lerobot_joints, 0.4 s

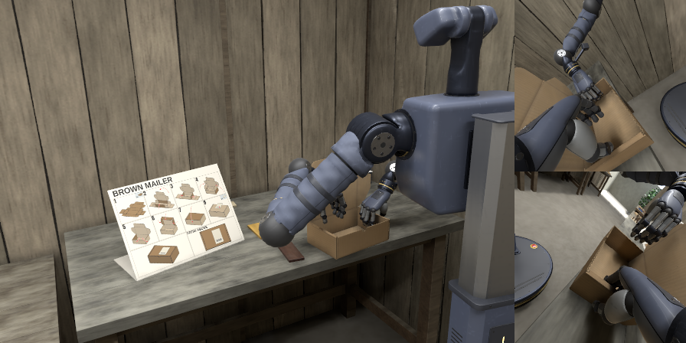R joints 49 24 -72 82 -93 64 116, 455 -9 830, 0 1 -100, -31 95 1, 4, tips 15 39 123, 21 57 124, 4 58 123, -12 58 121, -27 59 109. L joints 7 46 -17 120 -104 74 137, 395 187 923, 2 -8 -100, -24 97 -8, 48, tips 15 -15 125, 21 -79 126, 4 -77 126, -12 -75 122, -28 -82 110. Torso joints 768. Base. Camera -893 744 1522, 93 -22 -30, -24 -97 -4
{"right_j1.pos": 49.1, "right_j2.pos": 24.2, "right_j3.pos": -72.5, "right_j4.pos": 81.7, "right_j5.pos": -92.8, "right_j6.pos": 63.6, "right_j7.pos": 115.9, "right_grip.pos": 4, "right_thumb_x.pos": 15.4, "right_thumb_y.pos": 38.8, "right_thumb_z.pos": 122.8, "right_index_x.pos": 20.9, "right_index_y.pos": 57.5, "right_index_z.pos": 124.4, "right_middle_x.pos": 3.7, "right_middle_y.pos": 57.7, "right_middle_z.pos": 123.3, "right_ring_x.pos": -12.3, "right_ring_y.pos": 58.4, "right_ring_z.pos": 120.6, "right_little_x.pos": -27.0, "right_little_y.pos": 58.9, "right_little_z.pos": 108.9, "left_j1.pos": 7.2, "left_j2.pos": 46.4, "left_j3.pos": -16.9, "left_j4.pos": 119.7, "left_j5.pos": -103.8, "left_j6.pos": 73.7, "left_j7.pos": 137.2, "left_grip.pos": 50, "left_thumb_x.pos": 15.0, "left_thumb_y.pos": -15.3, "left_thumb_z.pos": 124.9, "left_index_x.pos": 21.0, "left_index_y.pos": -79.0, "left_index_z.pos": 126.0, "left_middle_x.pos": 4.3, "left_middle_y.pos": -76.8, "left_middle_z.pos": 125.8, "left_ring_x.pos": -12.4, "left_ring_y.pos": -74.8, "left_ring_z.pos": 122.0, "left_little_x.pos": -28.5, "left_little_y.pos": -81.7, "left_little_z.pos": 110.4, "t1.pos": 768.4, "forward.pos": 0.0, "left.pos": 0.0, "turn_left.pos": 0.0}

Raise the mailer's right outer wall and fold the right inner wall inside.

{"right_j1.pos": 52.3, "right_j2.pos": 18.1, "right_j3.pos": -71.8, "right_j4.pos": 69.8, "right_j5.pos": -89.3, "right_j6.pos": 67.7, "right_j7.pos": 106.7, "right_grip.pos": 0, "right_thumb_x.pos": 17.8, "right_thumb_y.pos": 62.6, "right_thumb_z.pos": 111.3, "right_index_x.pos": 20.5, "right_index_y.pos": 44.1, "right_index_z.pos": 119.2, "right_middle_x.pos": 4.3, "right_middle_y.pos": 49.1, "right_middle_z.pos": 119.4, "right_ring_x.pos": -12.1, "right_ring_y.pos": 56.2, "right_ring_z.pos": 119.7, "right_little_x.pos": -27.1, "right_little_y.pos": 59.5, "right_little_z.pos": 108.9, "left_j1.pos": 2.8, "left_j2.pos": 56.1, "left_j3.pos": -8.8, "left_j4.pos": 110.0, "left_j5.pos": -89.1, "left_j6.pos": 77.3, "left_j7.pos": 117.0, "left_grip.pos": 80, "left_thumb_x.pos": 15.0, "left_thumb_y.pos": -0.9, "left_thumb_z.pos": 124.7, "left_index_x.pos": 21.0, "left_index_y.pos": -92.7, "left_index_z.pos": 124.9, "left_middle_x.pos": 4.3, "left_middle_y.pos": -92.8, "left_middle_z.pos": 124.8, "left_ring_x.pos": -12.4, "left_ring_y.pos": -92.7, "left_ring_z.pos": 121.2, "left_little_x.pos": -27.8, "left_little_y.pos": -94.0, "left_little_z.pos": 107.4, "t1.pos": 768.4, "forward.pos": 0.0, "left.pos": 0.0, "turn_left.pos": 0.0}
